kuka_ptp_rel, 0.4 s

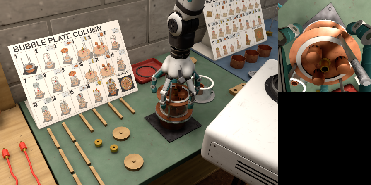R joints 16 28 134 0 18 0, 408 -96 130, -1 0 -100, 96 -28 -1, 129, tips 0 -72 147, 68 -23 147, 44 59 147, -43 59 147, -67 -23 147. Torso joints 814. Base. Camera 38 544 679, 51 -62 -60, -77 -64 0

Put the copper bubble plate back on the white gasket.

PTP_REL {A1 -0.10, A2 -5.98, A3 0.95, A4 -0.10, A5 5.03, A6 0.21}
GRIP(136.5)
SET_index({index_x 3.8, index_y 0.0, index_z -0.8})
SET_middle({middle_x -1.2, middle_y 0.0, middle_z 0.1})
SET_little({little_x -3.3, little_y 0.4, little_z 0.1})
